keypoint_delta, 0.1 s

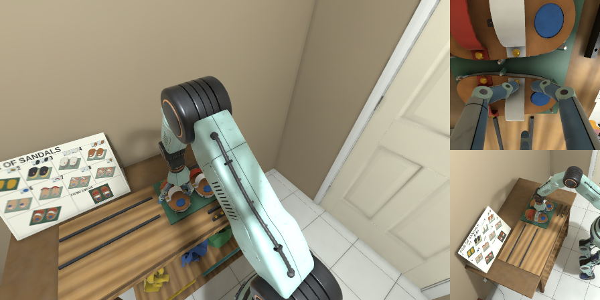R -187 669 499, 0 100 0, 7 0 -100, 80, tips 0 -22 147, 18 10 147, -88 51 135. Base. Camera 737, 0 65 76, 100 0 0

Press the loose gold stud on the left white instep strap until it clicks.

R501503500500500497500499497t500501499i500500500m500500500 B500500500
